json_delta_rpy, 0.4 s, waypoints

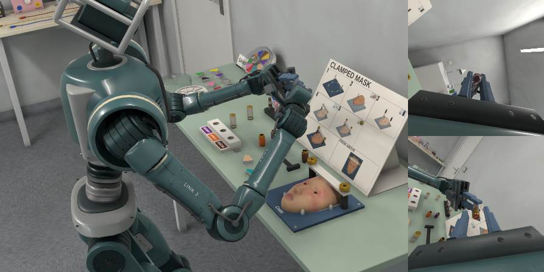R 524 38 326, 34 94 1, 54 -20 82, 34. L 551 98 322, 32 -89 33, -47 16 87, 17. Base. Camera 64 -1430 1024, 11 87 -47, 98 -18 -11

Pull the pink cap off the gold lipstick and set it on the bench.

{"right": {"position": {"x": 7.9, "y": 14.6, "z": -4.7}, "rotation": {"roll": -9.0, "pitch": -23.1, "yaw": 1.3}}, "left": {"position": {"x": 0.0, "y": -0.2, "z": 0.0}, "grip": 0.01}, "base": {"forward": -0.1, "left": 0.0, "turn_left": 0.0}}
